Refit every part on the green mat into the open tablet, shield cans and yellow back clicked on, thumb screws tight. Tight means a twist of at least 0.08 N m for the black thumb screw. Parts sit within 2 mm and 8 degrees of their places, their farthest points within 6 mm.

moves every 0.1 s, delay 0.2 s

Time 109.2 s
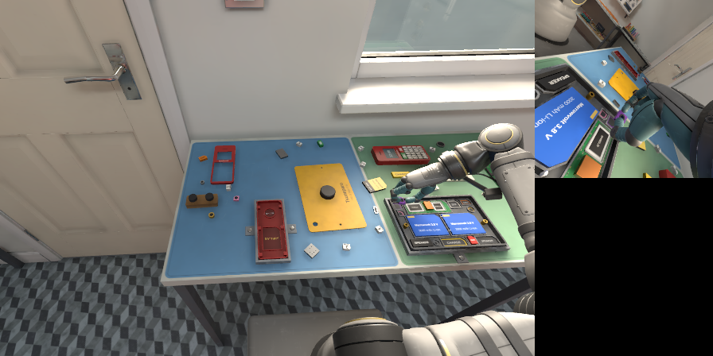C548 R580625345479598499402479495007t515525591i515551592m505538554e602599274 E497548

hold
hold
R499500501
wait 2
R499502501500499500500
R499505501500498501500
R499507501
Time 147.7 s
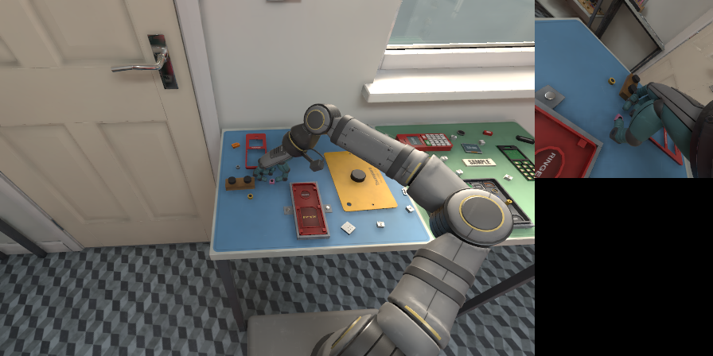C548 R504630360500600500400500502011t514523590i515556592m505536562e582590304 E497548

hold
hold
hold
Rt500501500i500499500
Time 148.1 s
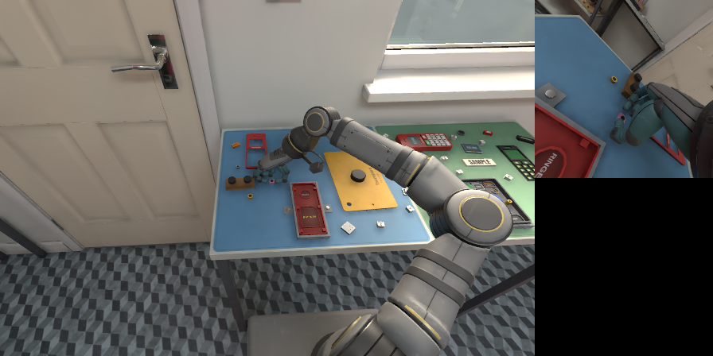C548 R504632360500600500400500502011t514523590i515556592m505536562e582591304 E497548

Rt500505500i500495500
hold
Ri500495500
Ri500495500
Rt500501500i501495500
Rt500501500i501495500
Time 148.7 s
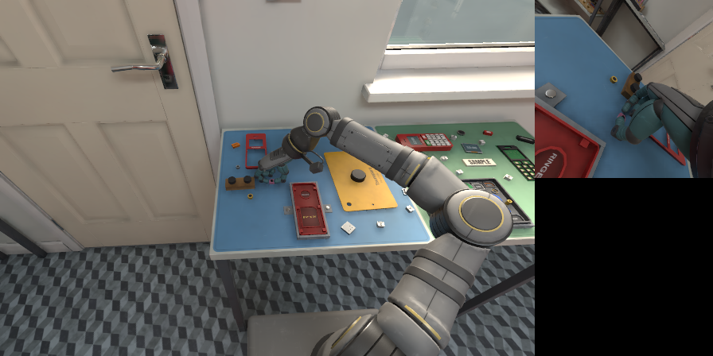C548 R504632360500600500400500502004t514527590i515551592m505536562e582591304 E497548

Rt500500499i500498499
Rt501502498i501497497m500500498
Rm500500497
Rt501506498i501495498
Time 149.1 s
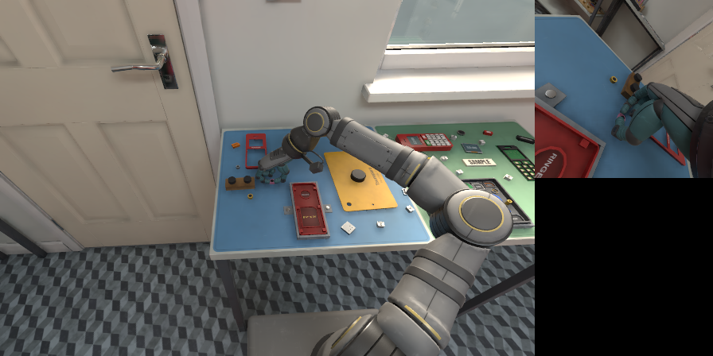C548 R504632360500600500400500502003t514527591i515548593m505536562e582591304 E497548

Ri500496499m500500497
hold
Rt500505498m500500497
hold
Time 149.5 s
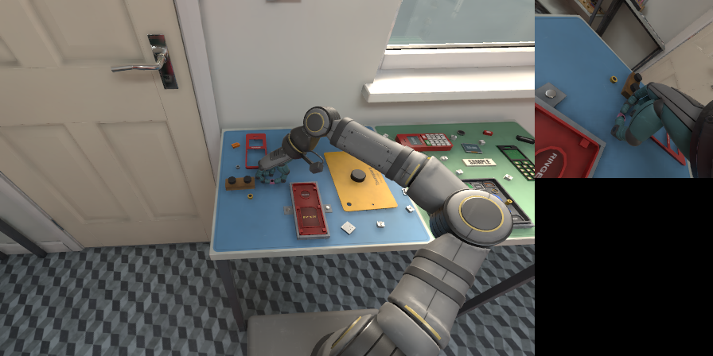C548 R504632360500600500400500502003t515527591i516548592m505536560e582591304 E497548

R501499501
R501495501i501495497m500500498
R503489500500501500500
R510480499500504500500
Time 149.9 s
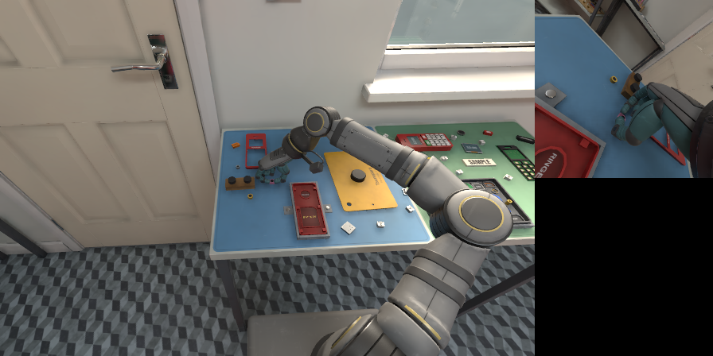C548 R504632360500600500400500502003t515527591i515548593m505536556e582591304 E497548

R521475498500509500500
R539474496500517500500
R555477494500524500500e528486454
R567483492500529500500e531489444
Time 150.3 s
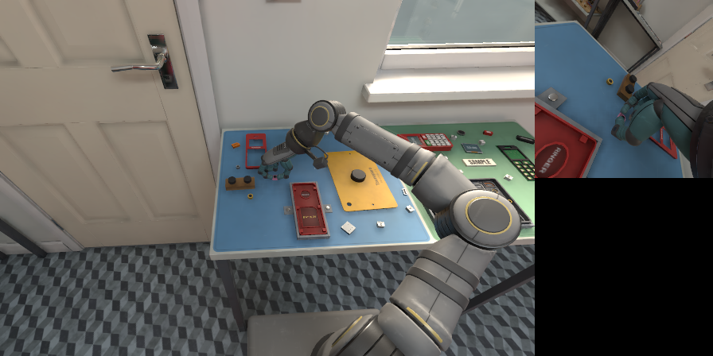C548 R507626360500600500400500506003t515527591i515548592m505536555e583588302 E497548

R573489492500531500500
R576495492500532500500
R577498492500533500500
R577500492499533500500
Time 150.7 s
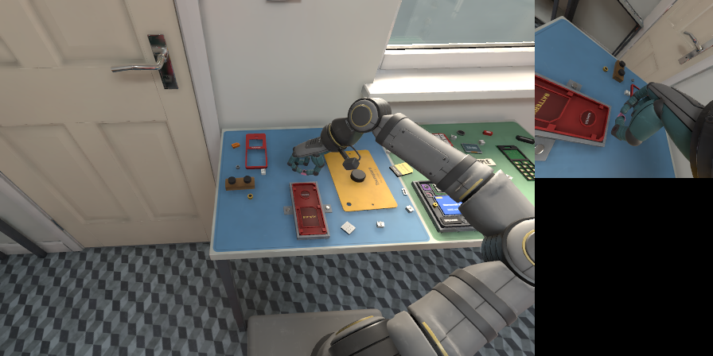C548 R527620358499600500407499536003t515527591i515548592m505536555e593584285 E497548

R577500492499534499500e505495448
R578500492499533499500e501495453
R577500492500533499500e497494458
R577500492500533499500e494492464
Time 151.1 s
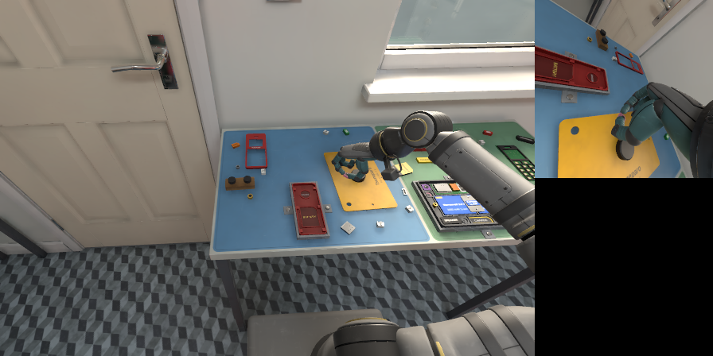C548 R553620356499600500427499569003t515527591i515548592m505536555e597582265 E497548

R576500493500533500500
R575502493500533500500
R570505493500530499500
R559511494500525499500
